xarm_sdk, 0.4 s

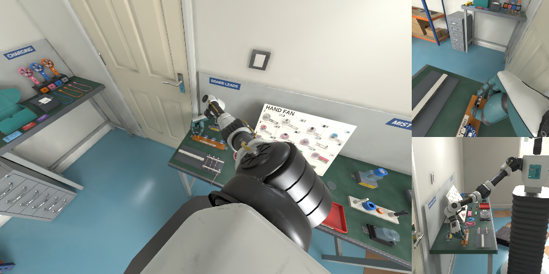R 466 -441 854, -22 43 -88, 94 33 -8, 17, tips 15 24 125, 15 68 125, 7 44 69, -10 41 61, -22 40 55. Base. Head -48 52. Camera 42 -62 1540, 41 -45 -79, -74 -67 0
arm.set_servo_cartesian([465.6, -440.9, 853.6, -175.0, -28.2, 106.8])
arm.set_gripper_position(151)
arm.move_thumb(14.9, 24.1, 124.6)
arm.move_index(14.7, 68.2, 125.1)
arm.move_middle(6.7, 44.0, 69.2)
arm.move_ring(-9.9, 41.1, 61.3)
arm.move_little(-21.7, 40.0, 55.4)
base.move(0.0, 0.0, 0.0)
head.move(-48.0, 52.0)

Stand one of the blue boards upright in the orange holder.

arm.set_servo_cartesian([463.4, -441.5, 849.6, -180.5, -28.3, 109.4])
arm.set_gripper_position(17)
arm.move_thumb(15.2, 27.8, 124.0)
arm.move_index(15.3, 65.4, 124.4)
arm.move_middle(6.6, 44.0, 69.2)
arm.move_ring(-9.9, 41.2, 61.2)
arm.move_little(-21.4, 39.9, 55.3)
